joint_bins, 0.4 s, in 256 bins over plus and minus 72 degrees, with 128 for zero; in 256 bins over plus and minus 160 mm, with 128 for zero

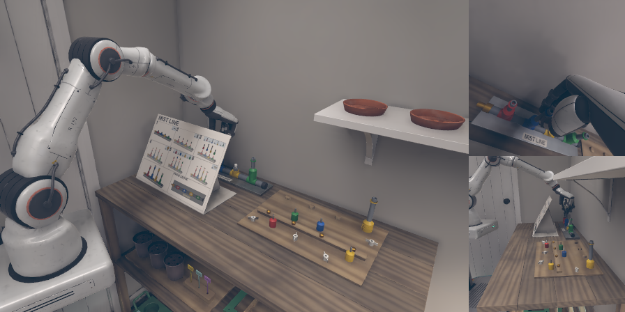R joints -24 33 83 -24 34 17, 748 292 152, -1 2 -100, 99 16 0, 5, tips 20 52 176, 33 78 178, 8 77 178, -14 59 80, -31 59 72. Torso joints 488. Base. Camera 110 -726 639, 52 74 -41, 82 -57 2

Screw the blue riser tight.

118 136 115 84 166 191 0 128 128 128 128 128 128 128 128 128 128 129 128 128 128 128 128 128 128 128
